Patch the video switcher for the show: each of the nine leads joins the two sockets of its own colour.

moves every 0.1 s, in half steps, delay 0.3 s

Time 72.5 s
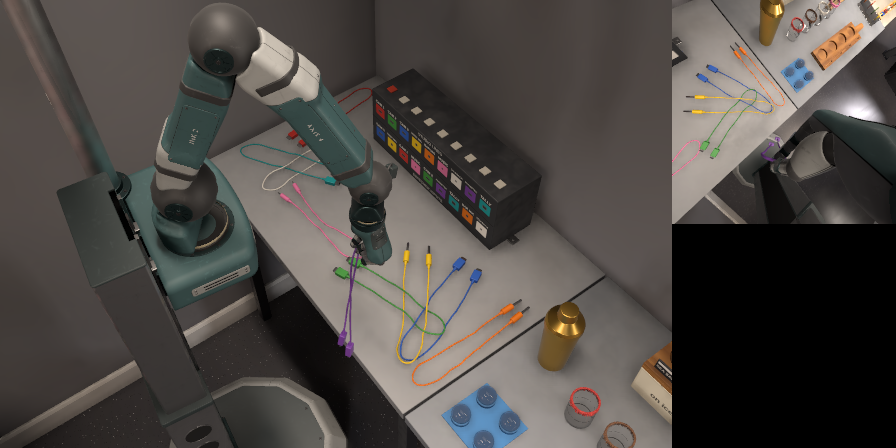C552 R491788460456577546547564439000t515539625i516553626m507544565e449656454

hold
hold
hold
hold
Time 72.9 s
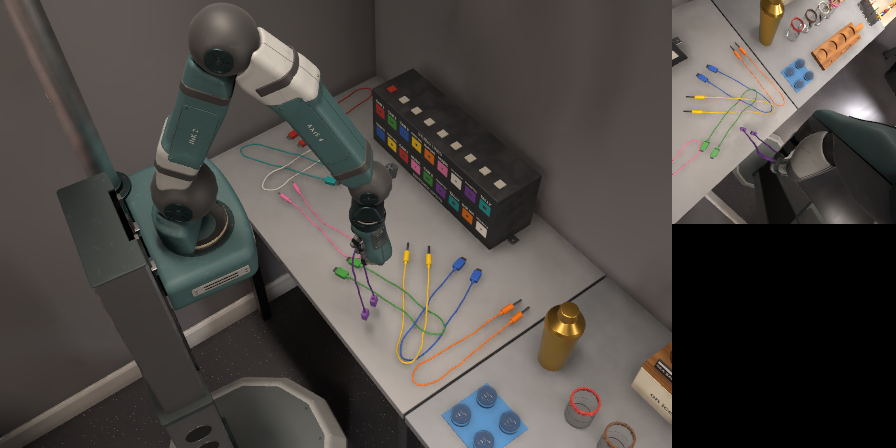C552 R491788460456577546547564439000t515539625i516553626m507544565e449656454

hold
hold
hold
hold
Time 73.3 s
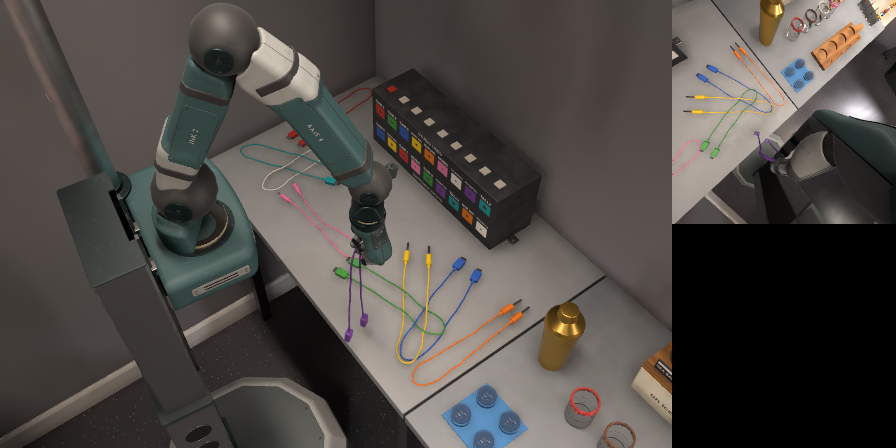C552 R491788460456577546547564439000t515539625i516553626m507544565e449656454

hold
hold
hold
hold
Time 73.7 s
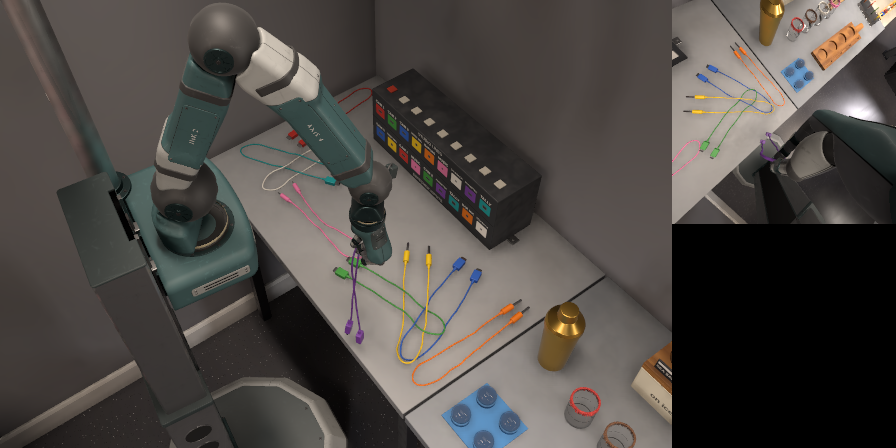C552 R491788460456577546547564439000t515539625i516553626m507544565e449656454

hold
hold
hold
hold
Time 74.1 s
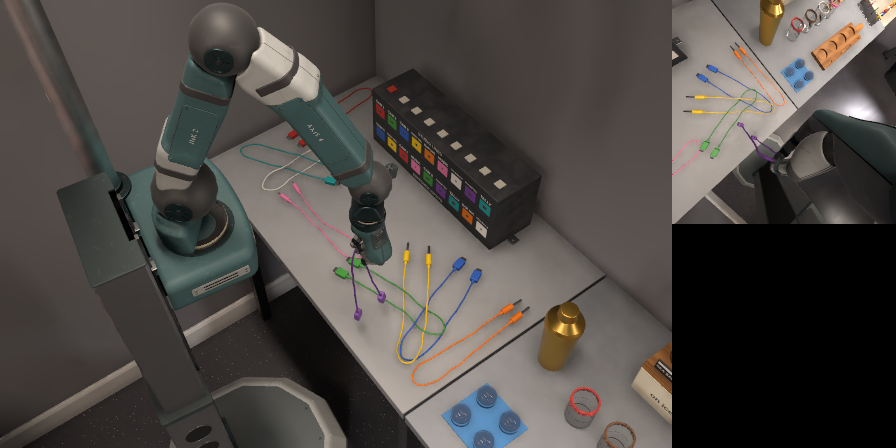C552 R491788460456577546547564439000t515539625i516553626m507544565e449656454

hold
hold
hold
hold
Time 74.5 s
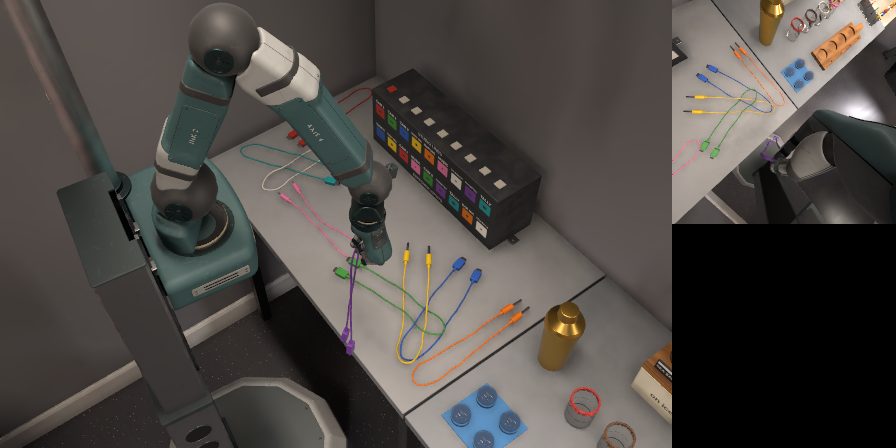C552 R491788460456577546547564439000t515539625i516553626m507544565e449656454

R504506499
R506514497
R508518497500502500500
R508518497
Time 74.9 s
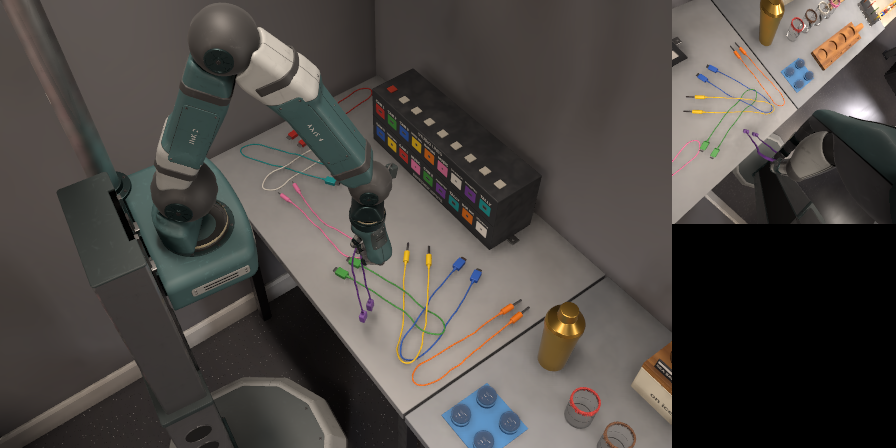C552 R491789460456577546547564439000t515539625i516553626m507544565e450656454

R506516499
R506514501
R504510501
R504506502
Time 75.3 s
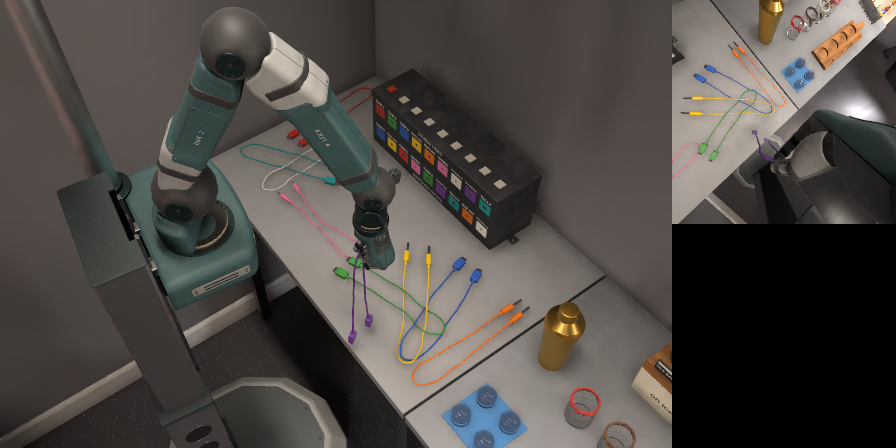C552 R493792460456577547546564439000t515539625i516553626m507544565e454658454

R502504502500498500500
R501504504
R499506504
R499506504500498500500
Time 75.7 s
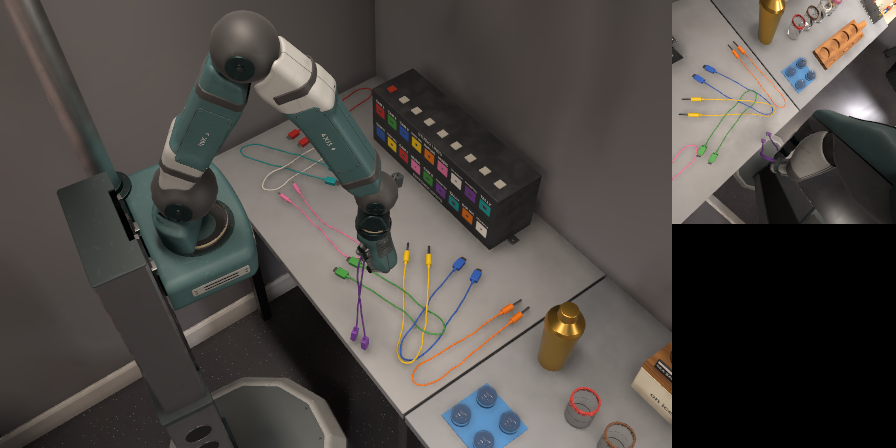C552 R494794460456577547547564439000t515539625i516553626m507544565e456659454

R497504506
R497504506
R495504507
R493504509500502500500
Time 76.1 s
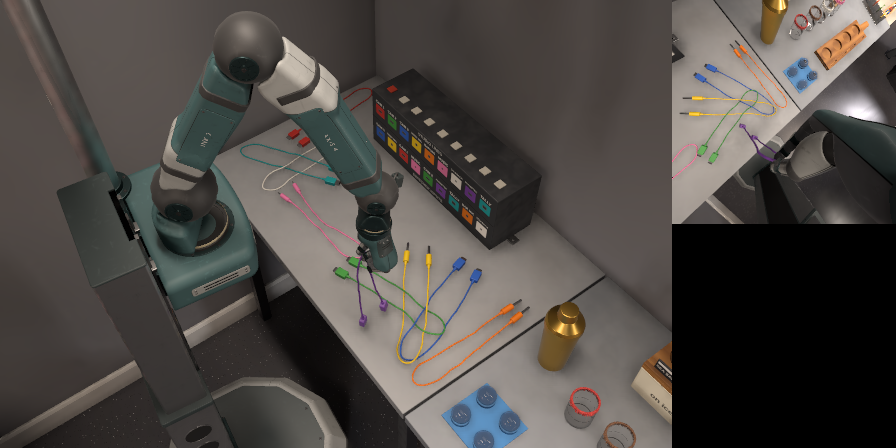C552 R494796461455577546548564440000t515539625i516553626m507544565e457660454

R493504511500500500500
R492506513500498500500
R490506513
R490506513500502500500
